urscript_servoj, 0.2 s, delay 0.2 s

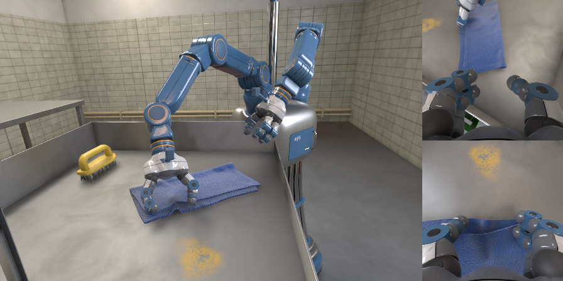R joints 69 47 -5 64 54 36 -6, 342 -772 956, 61 -22 -76, -31 -95 3, 69, tips 0 -48 116, 15 43 117, -14 44 117. L joints -57 74 -2 62 37 37 15, 311 -458 1053, -17 -65 -74, -97 26 -1, 42, tips 0 33 116, 15 -32 117, -15 -32 117. Torso joints 253. Camera 812 -989 1275, -77 56 -32, 60 80 -4
servoj([1.2022, 0.8116, -0.0868, 1.1222, 0.9367, 0.6273, -0.1073]) # right
rq_move(102) # right
set_thumb([0.000, -0.048, 0.116]) # right
set_index([0.015, 0.043, 0.117]) # right
set_middle([-0.014, 0.044, 0.117]) # right
servoj([-0.9933, 1.2985, -0.0296, 1.0770, 0.6385, 0.6522, 0.2632]) # left
rq_move(161) # left
set_thumb([0.000, 0.033, 0.116]) # left
set_index([0.015, -0.032, 0.117]) # left
set_middle([-0.015, -0.032, 0.117]) # left
set_torso([0.253])

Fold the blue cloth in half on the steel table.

servoj([1.1996, 0.8512, -0.1056, 1.0387, 0.9176, 0.6775, -0.0538]) # right
rq_move(64) # right
set_thumb([0.000, -0.054, 0.116]) # right
set_index([0.015, 0.053, 0.117]) # right
set_middle([-0.016, 0.057, 0.117]) # right
servoj([-0.9929, 1.2993, -0.0296, 1.0762, 0.6384, 0.6524, 0.2629]) # left
set_thumb([0.000, 0.034, 0.116]) # left
set_index([0.016, -0.031, 0.117]) # left
set_middle([-0.016, -0.032, 0.118]) # left
